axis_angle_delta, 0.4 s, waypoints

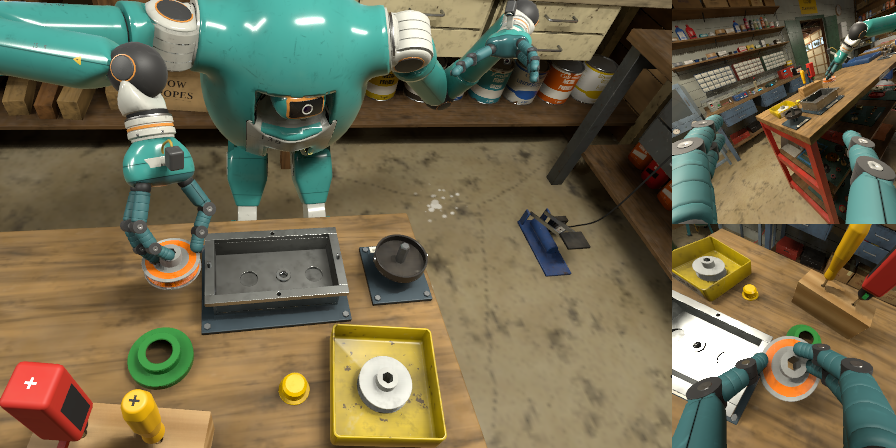R 552 -210 129, 68 15 -71, 42 -88 22, 33, tips 0 -26 145, 12 18 145, -12 30 147. L 216 375 198, 81 -58 -7, -56 -74 -37, 126, tips 0 75 145, 12 -74 147, -12 -74 147. Base. Camera 958 -128 665, -62 20 -76, 17 98 13

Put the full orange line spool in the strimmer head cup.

right position: -0.5 10.0 0.9; rotation: 0.03 -0.02 1.00 10.4; gripper: 1.7; thumb: 0.0 1.3 -0.4; index: 0.0 -0.2 -0.1; middle: 0.0 -1.4 -0.3
left position: 0.0 0.0 0.0
